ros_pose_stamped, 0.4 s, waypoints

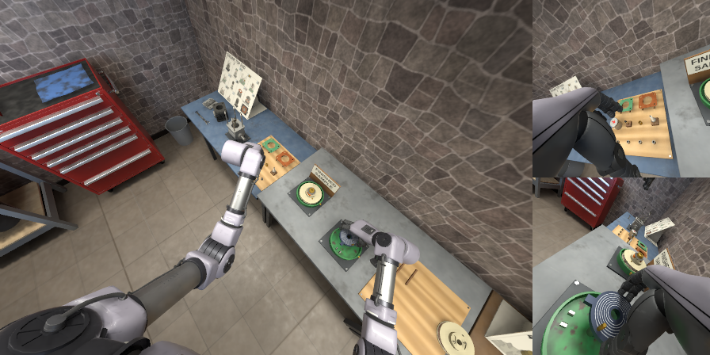R 493 -268 86, 1 -1 -100, 57 82 0, 71, tips 15 3 125, 24 90 125, 5 87 125, -12 43 56, -28 40 51. L 605 223 242, 0 0 -100, -100 0 0, 96, tips 15 12 123, 26 -105 124, 5 -106 125, -16 -106 122, -40 -102 103. Base. Camera 221 23 897, 45 17 -88, 36 -93 0
right_pose: {position: {x: 0.4933, y: -0.2682, z: 0.0859}, orientation: {x: 0.301, y: 0.954, z: -0.002, w: 0.007}}
right_gripper: {position: 0.0709}
right_thumb: {thumb_x: 0.0155, thumb_y: 0.0026, thumb_z: 0.1246}
right_index: {index_x: 0.0244, index_y: 0.0895, index_z: 0.1253}
right_middle: {middle_x: 0.0050, middle_y: 0.0875, middle_z: 0.1250}
right_ring: {ring_x: -0.0118, ring_y: 0.0429, ring_z: 0.0559}
right_little: {little_x: -0.0277, little_y: 0.0401, little_z: 0.0508}
left_pose: {position: {x: 0.6047, y: 0.2226, z: 0.2423}, orientation: {x: 0.707, y: -0.707, z: 0.000, w: 0.001}}
left_gripper: {position: 0.0960}
left_thumb: {thumb_x: 0.0150, thumb_y: 0.0120, thumb_z: 0.1231}
left_index: {index_x: 0.0259, index_y: -0.1054, index_z: 0.1244}
left_middle: {middle_x: 0.0050, middle_y: -0.1062, middle_z: 0.1253}
left_ring: {ring_x: -0.0161, ring_y: -0.1063, ring_z: 0.1217}
left_little: {little_x: -0.0397, little_y: -0.1020, little_z: 0.1032}
base: {forward: 0.0000, left: 0.0000, turn_left: 0.000}

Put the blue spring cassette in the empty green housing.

right_pose: {position: {x: 0.4745, y: -0.2753, z: 0.0849}, orientation: {x: 0.259, y: 0.966, z: -0.001, w: 0.001}}
right_gripper: {position: 0.0560}
right_thumb: {thumb_x: 0.0175, thumb_y: 0.0336, thumb_z: 0.1216}
right_index: {index_x: 0.0234, index_y: 0.0727, index_z: 0.1246}
right_middle: {middle_x: 0.0050, middle_y: 0.0736, middle_z: 0.1229}
right_ring: {ring_x: -0.0117, ring_y: 0.0430, ring_z: 0.0559}
right_little: {little_x: -0.0275, little_y: 0.0402, little_z: 0.0508}
left_pose: {position: {x: 0.6052, y: 0.2229, z: 0.2427}, orientation: {x: 0.707, y: -0.707, z: 0.000, w: 0.000}}
base: {forward: 0.0000, left: -0.0001, turn_left: 0.000}
